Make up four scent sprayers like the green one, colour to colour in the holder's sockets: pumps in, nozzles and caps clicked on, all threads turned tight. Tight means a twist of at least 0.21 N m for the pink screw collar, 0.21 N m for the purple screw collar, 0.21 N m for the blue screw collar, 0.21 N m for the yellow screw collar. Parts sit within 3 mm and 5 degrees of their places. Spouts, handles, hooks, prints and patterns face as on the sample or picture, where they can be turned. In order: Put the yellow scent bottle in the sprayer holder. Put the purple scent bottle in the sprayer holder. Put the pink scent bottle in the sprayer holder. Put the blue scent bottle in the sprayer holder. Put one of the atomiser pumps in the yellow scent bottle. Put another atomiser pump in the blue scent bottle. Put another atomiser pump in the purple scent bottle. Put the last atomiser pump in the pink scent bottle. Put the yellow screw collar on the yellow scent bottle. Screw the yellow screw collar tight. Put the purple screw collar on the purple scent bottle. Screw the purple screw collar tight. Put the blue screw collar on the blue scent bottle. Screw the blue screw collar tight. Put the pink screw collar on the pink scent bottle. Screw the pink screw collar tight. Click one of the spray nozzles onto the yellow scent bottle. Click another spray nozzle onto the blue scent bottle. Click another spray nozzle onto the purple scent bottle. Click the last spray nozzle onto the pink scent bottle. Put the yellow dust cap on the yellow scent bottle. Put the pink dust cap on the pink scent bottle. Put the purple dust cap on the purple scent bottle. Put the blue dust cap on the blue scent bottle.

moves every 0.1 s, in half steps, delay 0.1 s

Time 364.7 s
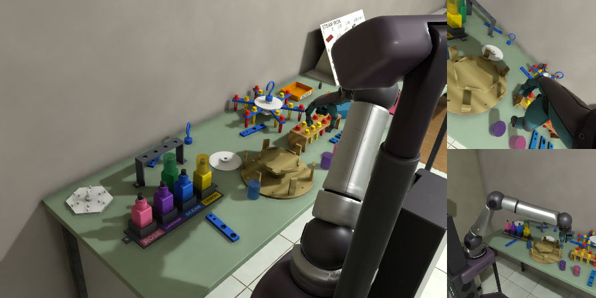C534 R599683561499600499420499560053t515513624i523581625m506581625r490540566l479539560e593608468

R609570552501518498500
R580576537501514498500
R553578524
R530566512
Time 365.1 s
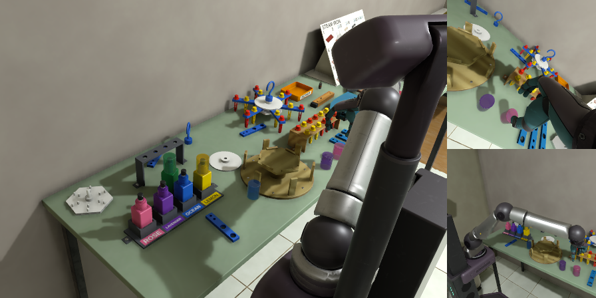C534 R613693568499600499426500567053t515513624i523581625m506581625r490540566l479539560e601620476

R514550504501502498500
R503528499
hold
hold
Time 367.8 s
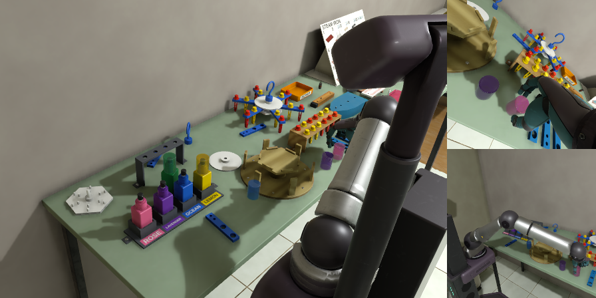C534 R615710569500600500427500568045t515517624i523577625m507577625r490540566l479539560e604626478

Rt500503500i500495500
Rt500503500i500495500m500496500
Rt500503500i500495500m500496500
Rt500504500i500495500m500496500
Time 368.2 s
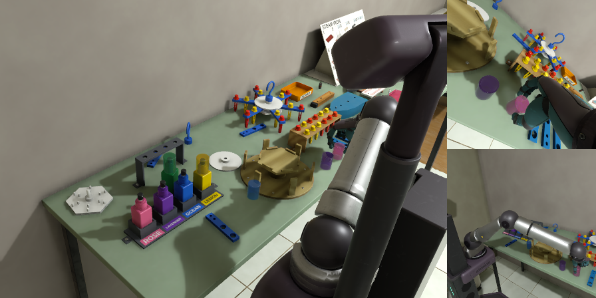C534 R615710569500600500427500568036t515520624i523571625m507572625r490540566l479539560e604626478

Rt500499500i501500500m500496500
Rt501506499i500497499l500500499
Rt502523495i499489497m499491497r500500498l500500498
Rt504538487i498482494m499485493r500500497l500500497
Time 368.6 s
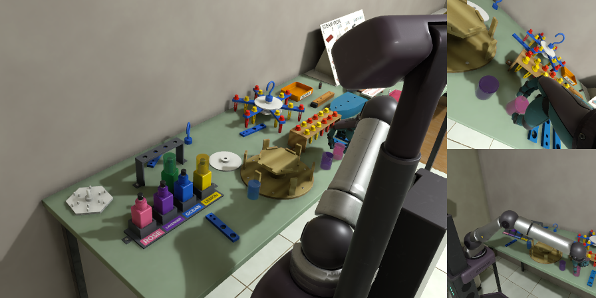C534 R615710569500600500427500568033t515521624i524569625m507570625r490540566l479539559e604626478

R499490497t504541484i497479493m499481492l501500497
R499476497i497478493m499480492r500500497
R495450496t504540484r500500497l501501497
R487422490
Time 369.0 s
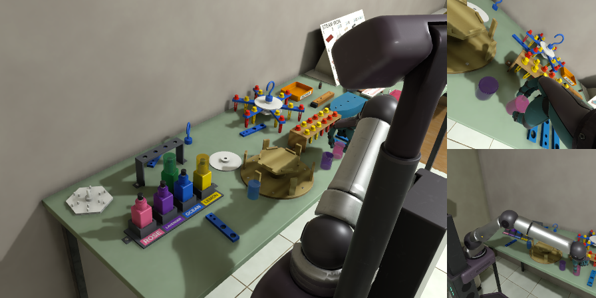C534 R615707569500600500427500568030t515523624i524568625m505569625r490540562l479539556e603625478

R467398480t504540483r500500497l500500498
R444384464r500500497l500500498
R420384447500498500500
R399392434
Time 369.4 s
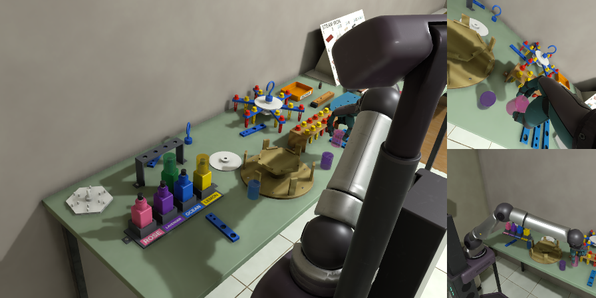C534 R608690565500600500426500568030t514523624i524568625m505569625r491540559l479540553e597613471

R384410424r499501498l500501498
R374426417
R367440414
R366452412r500502499l500501499
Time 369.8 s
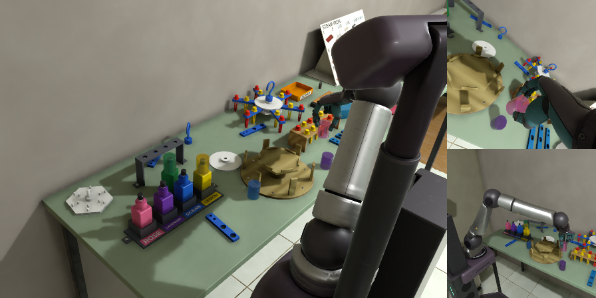C534 R588677552500600500426500567030t514523624i524568625m505569625r490541557l479541551e586597456

R362462410
R361470408500498500500
R361476408
R359482407
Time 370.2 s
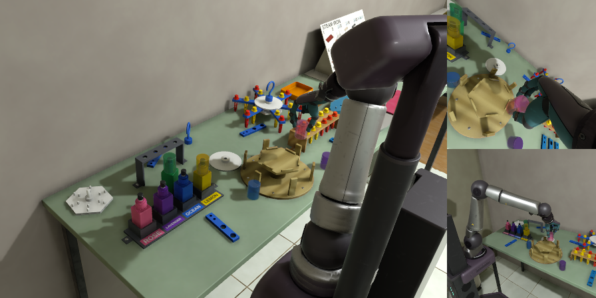C534 R563671536500600501426500567030t514523624i524568625m505569625r490542556l478541551e575588441

R358486409
R360490409497498501500
R360492409
R361496408
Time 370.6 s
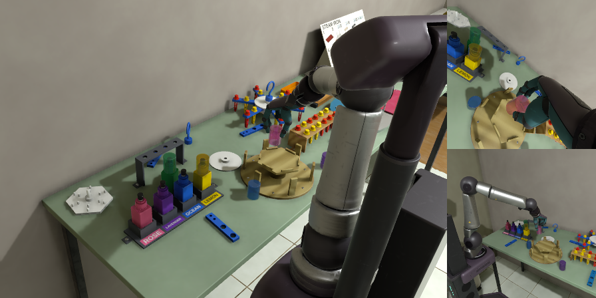C534 R543670524500600500425500566030t514523624i524568625m505569625r490542556l478541551e568584427

R361498408500498500500
R361498408
R360498409
R360500409
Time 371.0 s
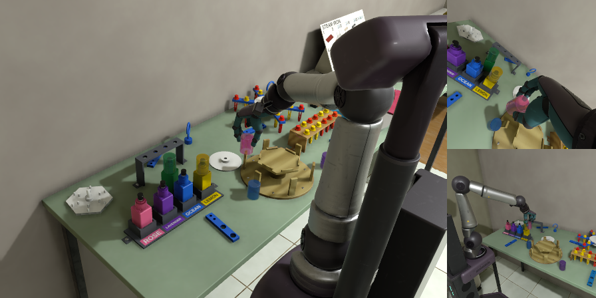C534 R517669507500600500425500566030t514523624i524568625m505569625r490542556l478541551e565583416

R360500409
R360500409
R360500409i496477492
R360502409499498502500
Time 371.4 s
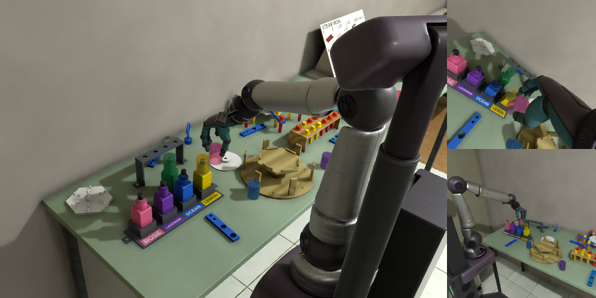C534 R497670494501600500425500566030t514523624i524568625m505569625r490542556l478541551e565583412

R360502409
R360502409
R364504411
R369504415
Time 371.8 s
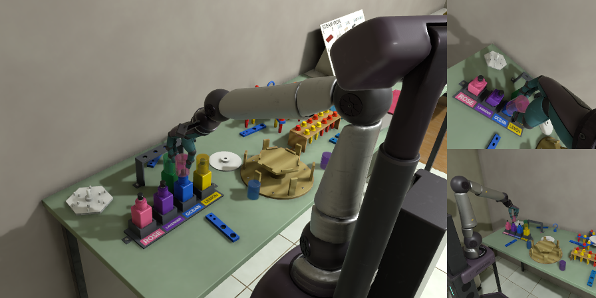C534 R474670480501600500424501565030t514523624i523568625m505569625r490542556l478541551e564583418

R382506425
R401508437502500501500e454510559
R425512451
R452518469
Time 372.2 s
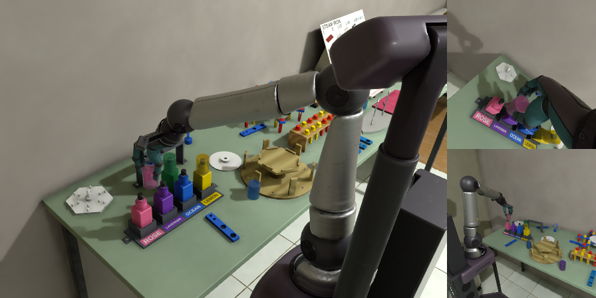C534 R456672469501600500424500565030t514523624i523568625m505569625r490542556l478541551e556585428

R475516483
R492512492499500502500
Rt503540483i498477492
hold
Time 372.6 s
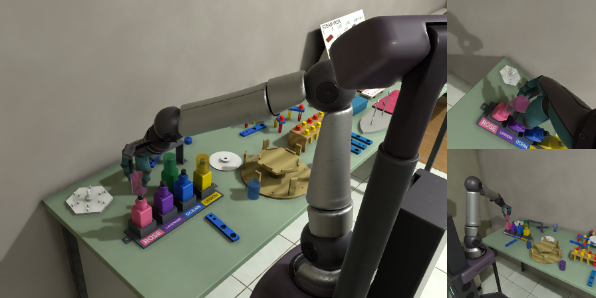C534 R453674466500600500424500565030t514523624i523568625m505569625r490542556l478541551e554585430

hold
hold
hold
hold
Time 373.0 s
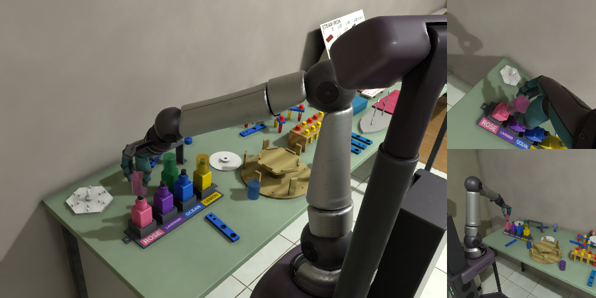C534 R453674466500600500424500565030t512523624i524568625m505569625r490542556l478541551e554585430

R503498499
hold
R504498500
R506498502t507539483m501479491
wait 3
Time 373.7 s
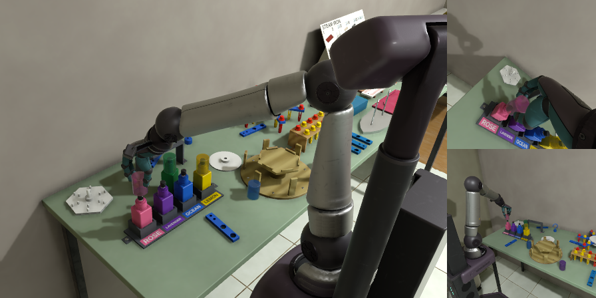C534 R453674467500600500424500565030t512523624i525567625m508569625r490542556l478541551e554585430

Rt507540483m498480491
hold
R503502499
R503508497502500501500
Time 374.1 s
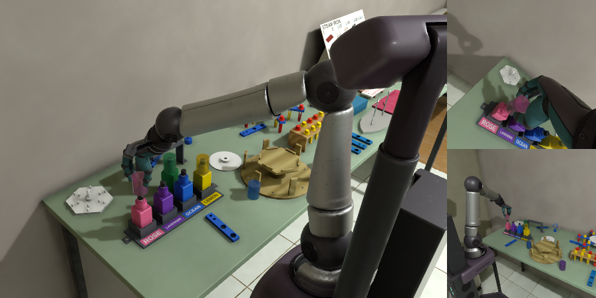C534 R453674467500600500424500565030t513523624i525567625m507569625r490542556l478541551e554585430

R503520497
R503532497
R503544499t508540483
R503550499
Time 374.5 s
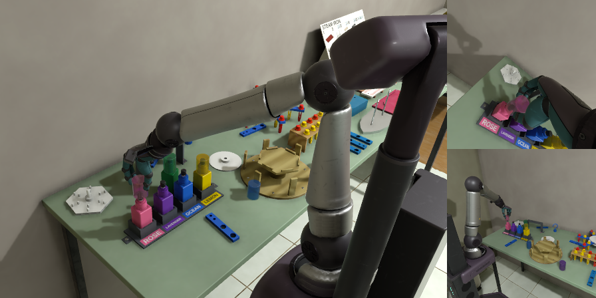C534 R453680466500600501424499565030t514523624i525567625m507569625r490542556l478541551e552586431

R503548499501500503500
R503540499
R503532499
R503526499
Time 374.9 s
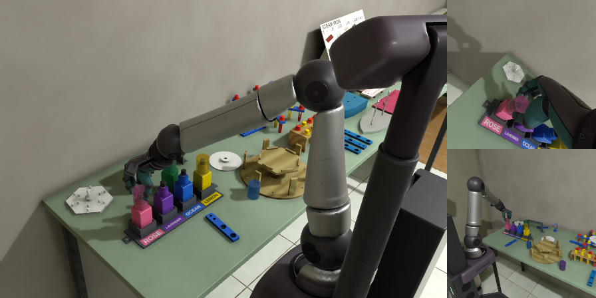C534 R453687466499600501424498565030t515523624i525568625m507569625r490542556l478541551e549587433

R505522498
R505520498
R507524499
R507528499
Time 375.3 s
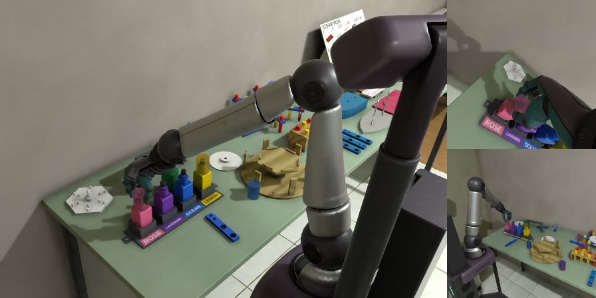C534 R453688466498600502424497565030t515523624i525568625m507569624r490542556l478541551e548587433

R505528498t504540483i496479493m499481492
R505528498
hold
hold
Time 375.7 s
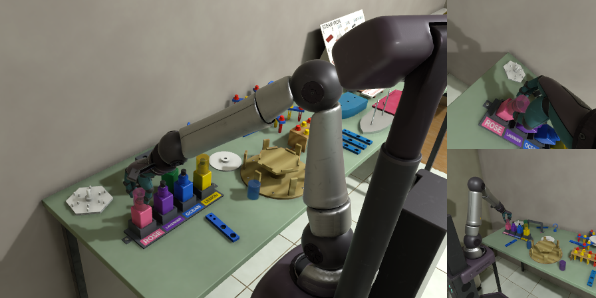C534 R453688466497600502424497565030t514523624i523568625m506569624r490542556l478541551e547587433

hold
R504512500t502522494i499489497m500490497
R503500499t501500500i500499500m500499500
R503498499t500498500i500502500m500502500
R503496499t500496500i499504500m500504500
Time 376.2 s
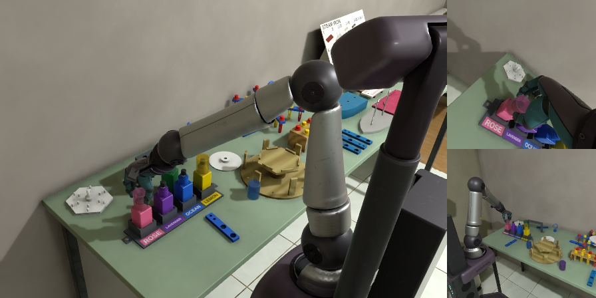C534 R453688466498600502424498565034t514520624i524569625m506570624r490542556l478541551e548587433

R503484499t500491500i499511500m500511500r500499502l500499501
R506466500501500503500t501490500i500513500m500513501r500497503l501498505
R523450512t501494501i500508500m500508501r500498506l500499504
R548444526t501499501m500501501r500499504l500499503
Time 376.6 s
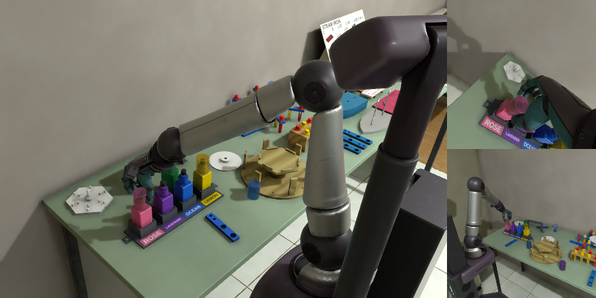C534 R454684467498600502424497565055t515511624i523581625m506582625r490540559l478540554e550586431

R583454545500502500500i500499500m500498500r500500503l500500502
R612470564r500500502
R633486577498504499500t500501500r500500502l501500502
R643494583r500500502
